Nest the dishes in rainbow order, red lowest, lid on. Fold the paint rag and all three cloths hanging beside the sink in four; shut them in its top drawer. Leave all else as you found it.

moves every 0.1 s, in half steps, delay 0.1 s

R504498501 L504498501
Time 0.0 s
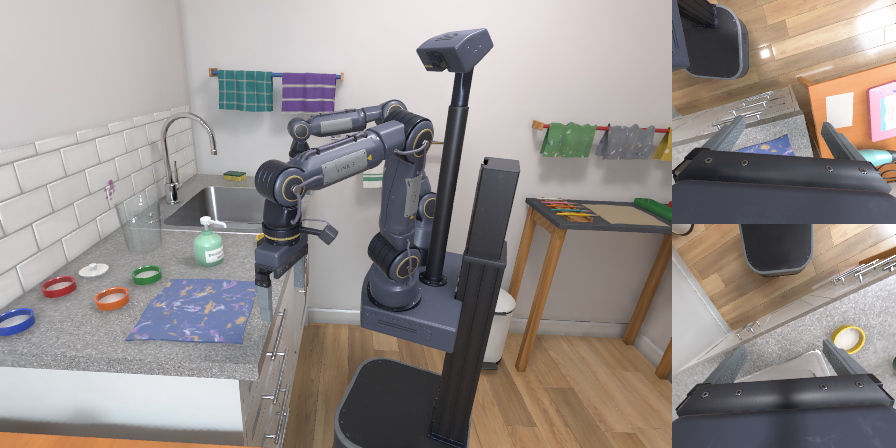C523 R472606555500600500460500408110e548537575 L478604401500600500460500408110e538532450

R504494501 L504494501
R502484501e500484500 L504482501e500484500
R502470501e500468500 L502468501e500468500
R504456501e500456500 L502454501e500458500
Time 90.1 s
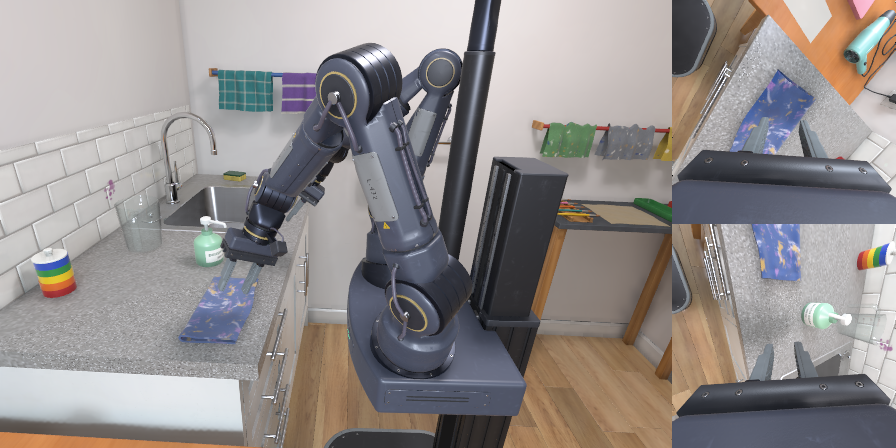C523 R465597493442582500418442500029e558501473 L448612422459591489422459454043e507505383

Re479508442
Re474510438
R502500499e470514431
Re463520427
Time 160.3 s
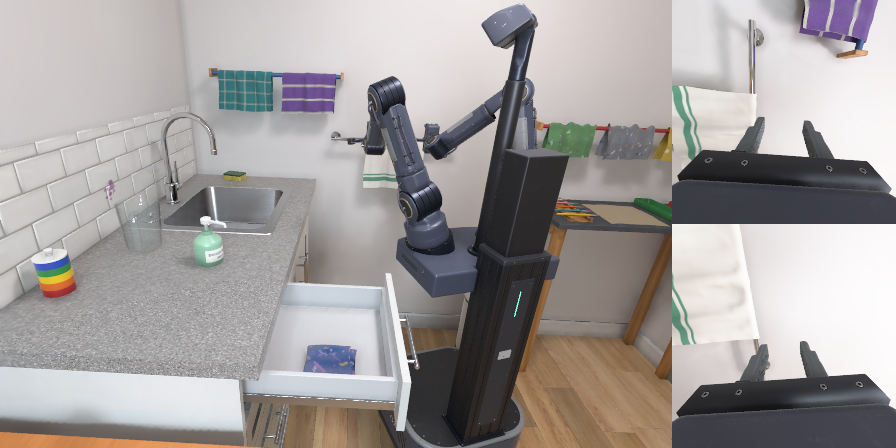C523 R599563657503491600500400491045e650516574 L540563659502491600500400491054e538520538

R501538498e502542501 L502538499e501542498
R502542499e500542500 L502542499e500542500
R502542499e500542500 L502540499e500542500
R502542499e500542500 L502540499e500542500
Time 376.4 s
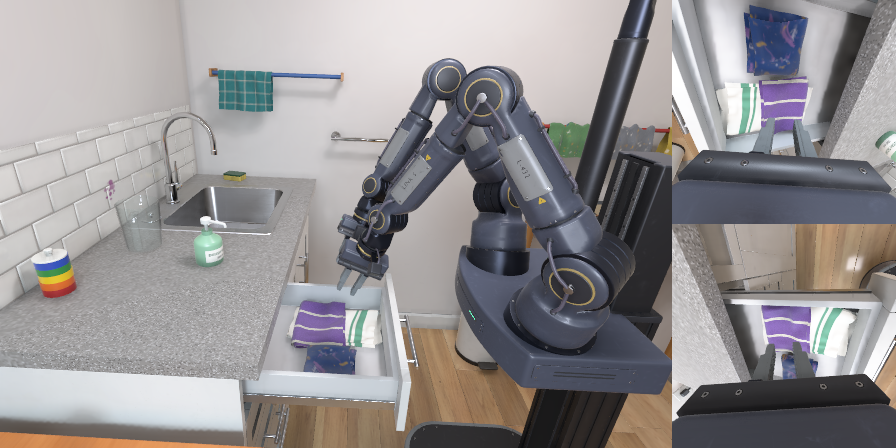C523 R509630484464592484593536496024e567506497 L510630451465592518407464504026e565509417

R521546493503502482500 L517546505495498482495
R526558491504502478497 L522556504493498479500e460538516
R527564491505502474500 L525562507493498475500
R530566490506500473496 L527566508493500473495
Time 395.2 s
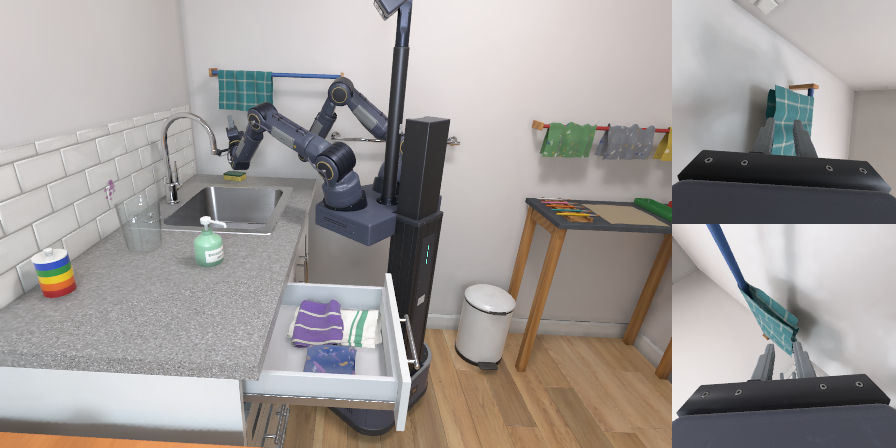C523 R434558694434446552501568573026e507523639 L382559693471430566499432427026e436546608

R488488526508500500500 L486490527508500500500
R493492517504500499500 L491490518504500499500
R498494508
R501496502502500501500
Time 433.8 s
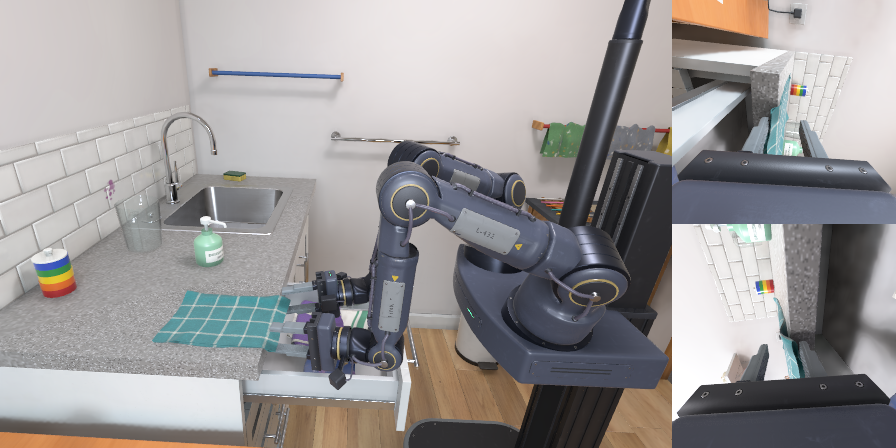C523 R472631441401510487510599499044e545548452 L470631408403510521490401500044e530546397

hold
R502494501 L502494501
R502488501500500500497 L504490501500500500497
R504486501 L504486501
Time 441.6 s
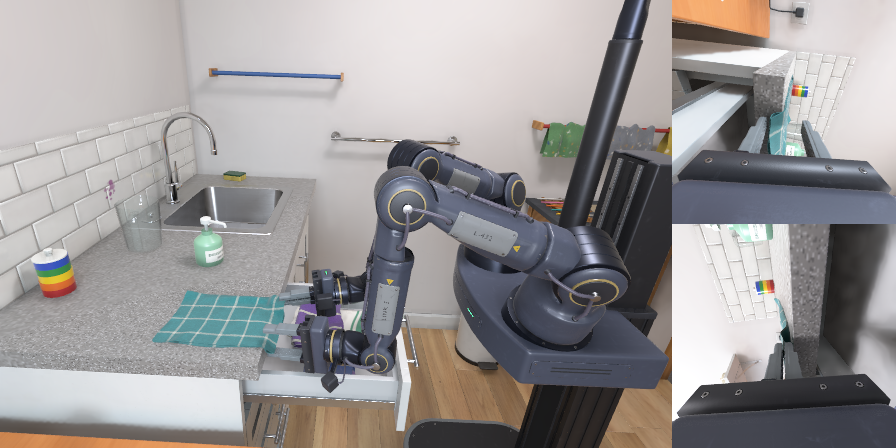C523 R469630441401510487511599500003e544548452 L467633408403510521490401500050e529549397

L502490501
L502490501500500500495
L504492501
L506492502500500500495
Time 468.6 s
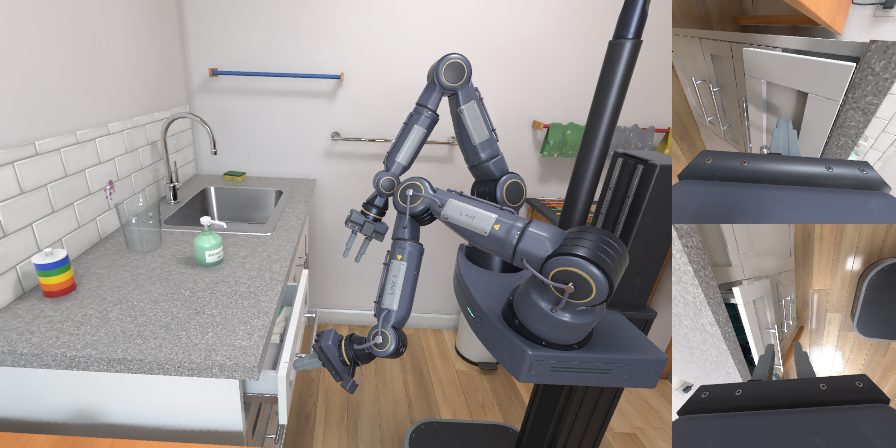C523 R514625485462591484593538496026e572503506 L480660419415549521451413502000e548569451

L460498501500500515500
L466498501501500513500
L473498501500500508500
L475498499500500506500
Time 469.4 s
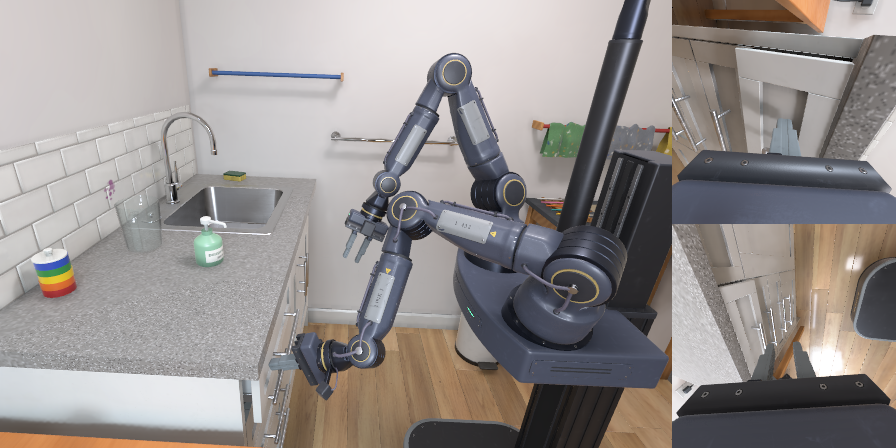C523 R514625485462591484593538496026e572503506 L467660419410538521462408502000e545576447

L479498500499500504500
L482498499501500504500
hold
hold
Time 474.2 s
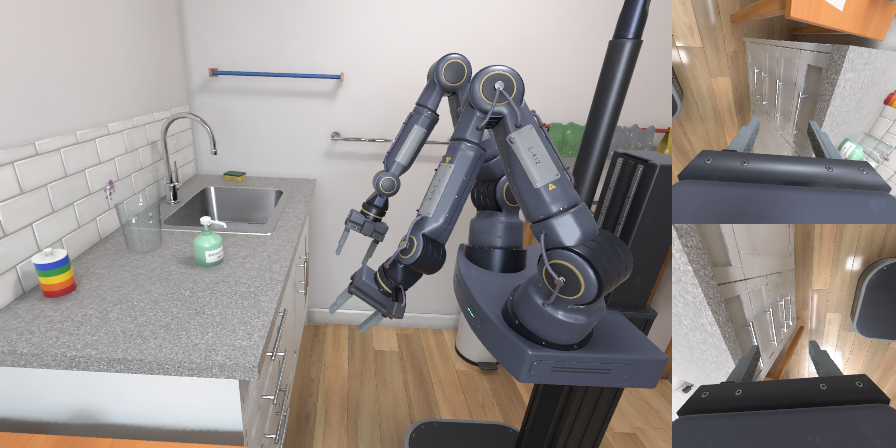C523 R514625485462591484593537496070e572503506 L509625416444581520418443504068e572511431

hold
hold
hold
hold
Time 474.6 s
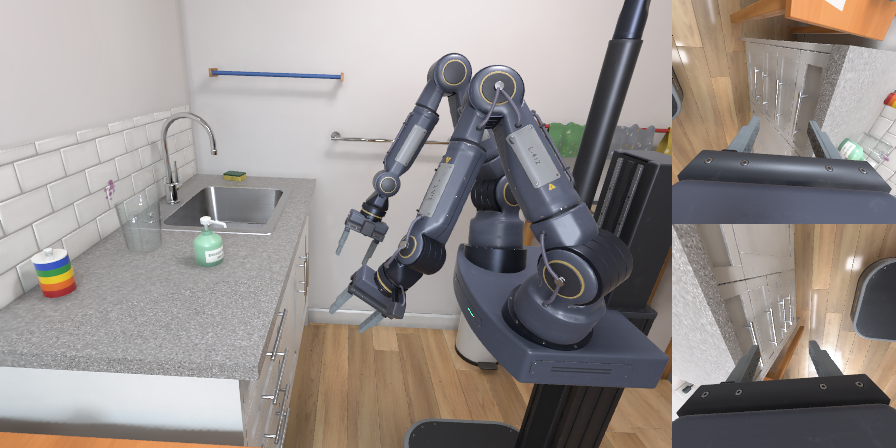C523 R514625485462591484593537496070e572503506 L509625416444581520418443504068e572511431

done
